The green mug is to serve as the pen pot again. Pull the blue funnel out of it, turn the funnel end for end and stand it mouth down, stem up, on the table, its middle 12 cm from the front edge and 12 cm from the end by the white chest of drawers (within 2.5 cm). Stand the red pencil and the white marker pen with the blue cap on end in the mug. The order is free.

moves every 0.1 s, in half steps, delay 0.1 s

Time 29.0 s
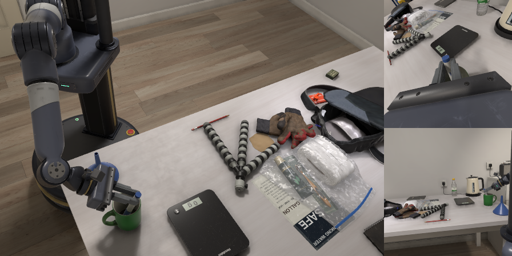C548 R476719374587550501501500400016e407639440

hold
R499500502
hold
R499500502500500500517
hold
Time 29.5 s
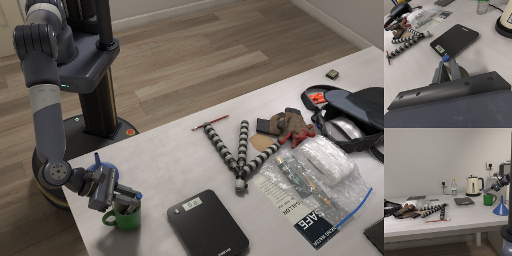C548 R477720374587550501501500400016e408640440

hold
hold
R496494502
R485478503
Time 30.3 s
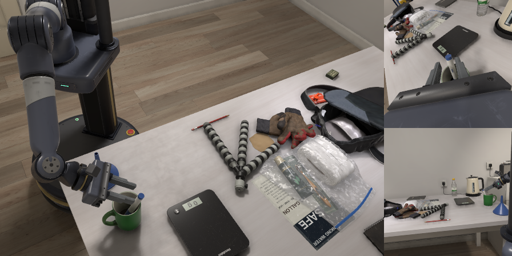C548 R473713377586552503502501400036e405632442

R547508587508478523500
R557520593509478524500
R556520590508480523500
R556520590505480524500
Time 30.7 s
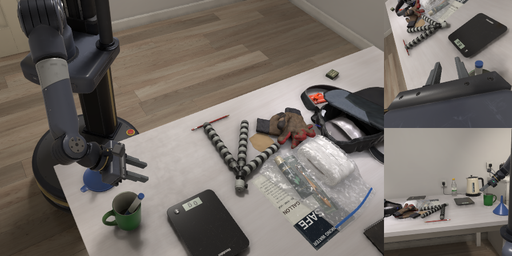C548 R482713394574564519517509402036e413625448

R556520588504480525500
R556520588502482524500
R556520588499484525500
R554520587498484524500
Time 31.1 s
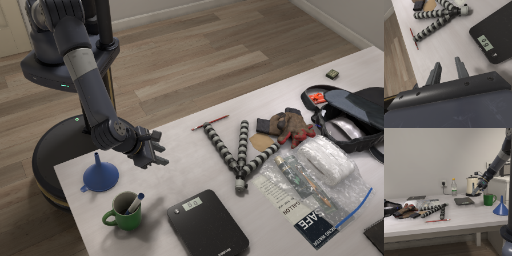C548 R494718413558576531529516406036e425623455

R555520585496484523500
R557522586493486524500
R556520583491488523500
R556518583490488522500
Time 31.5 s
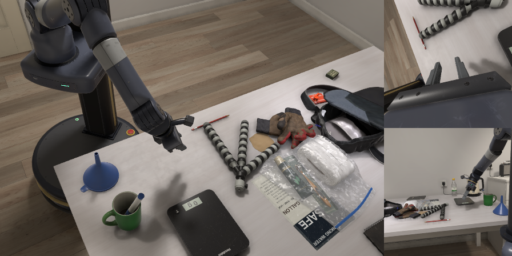C548 R507723432539586534536519409036e438623464

R557518581488488521500
R555520580486490520500
R555520580486490517500
R558518580482490515500
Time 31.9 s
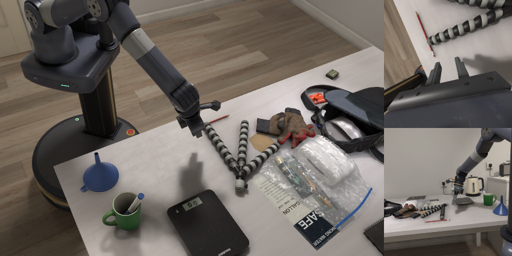C548 R520728450521594528541518411036e450625476

R558518580480492514500
R558518580481492512500
R558518580480492511500
R557518577480492511500
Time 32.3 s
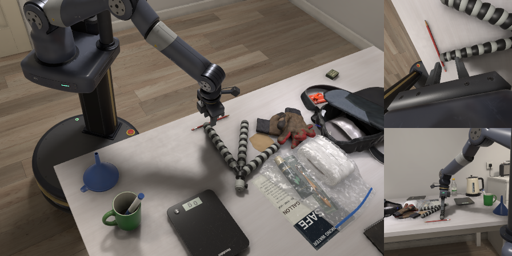C548 R533732468509598516546511412036e461631489

R555516573481494510500
R541512554485496505500
R527508537489496503500
R513504517495498501500
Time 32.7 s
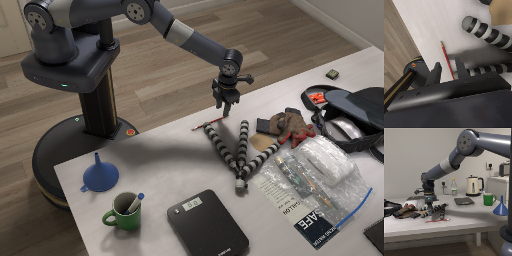C548 R545736483501600502550502413036e469641501

hold
hold
hold
hold
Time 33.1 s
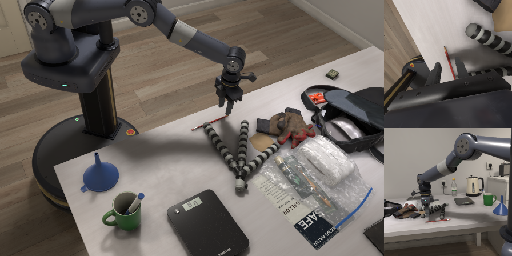C548 R547737485500600500551500414036e470644503

hold
R497498498
hold
R497498498
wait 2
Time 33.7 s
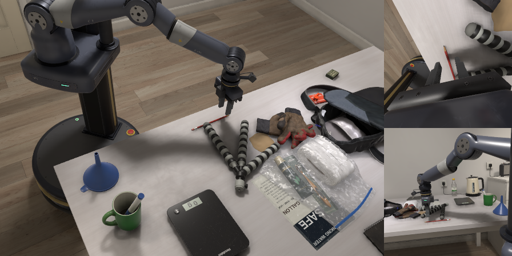C548 R546737484500600500551500414036e470644503

R496514502500500500488
R494530503
R494540503500502500500
R495542501
R497536501
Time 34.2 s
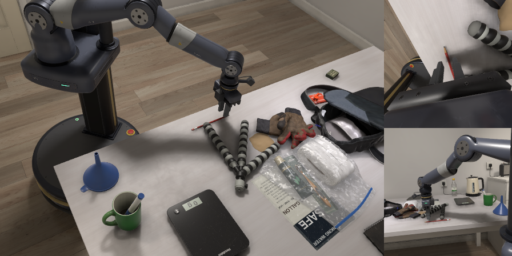C548 R546742485500600500550500413024e471647503

R497526501
R497514501
hold
hold
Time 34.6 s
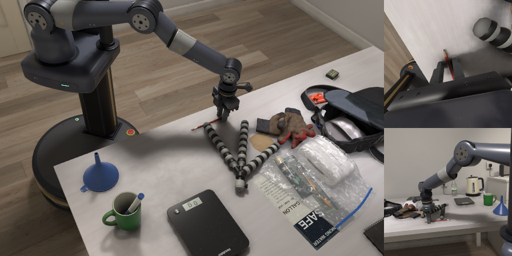C548 R545748485500600500550500413024e472651503

R498500499500500500476
hold
hold
hold
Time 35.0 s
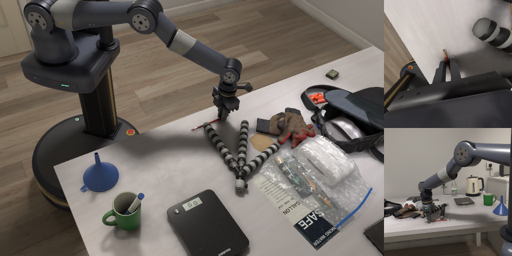C548 R546748485500600500550500413009e472651503

hold
hold
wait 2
R495476504
R493450505
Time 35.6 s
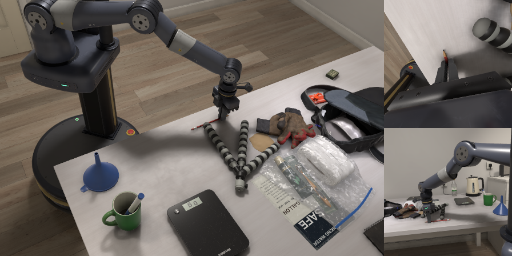C548 R545748485500600500550500413006e472651503

R489422496499504495500
R482408483500506488500
R479400469502508485500
R476400461500510484500
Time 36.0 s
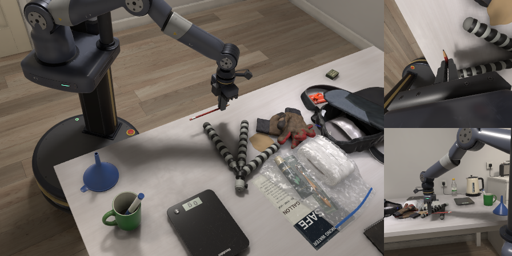C548 R543731483506600500547497412006e468635503

R475404455500512484500
R474410453501512482500
R469416445500514479500
R464422438499514478500
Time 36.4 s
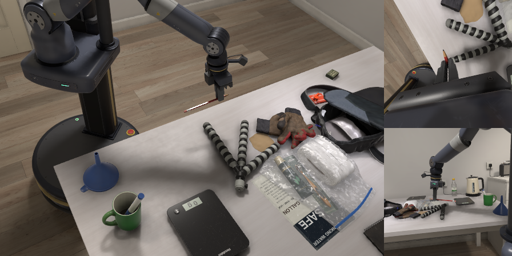C548 R538710473520598499538491408006e456616499

R461430431500514477500
R459436423500514477500
R456442421501514478500
R454448420500516477500
